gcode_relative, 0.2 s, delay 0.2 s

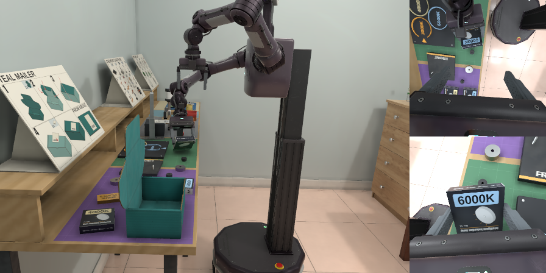R 434 153 69, -16 59 -79, 97 25 0, 88. L 400 200 332, 0 -1 -100, -100 0 0, 102. Base. Camera 370 1581 504, -2 -96 -28, -100 1 3

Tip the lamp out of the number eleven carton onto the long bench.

T1 G91 G1 X-4.9 Y16.7 Z-0.3 A-0.5 B-0.3 C0.0 S83.4
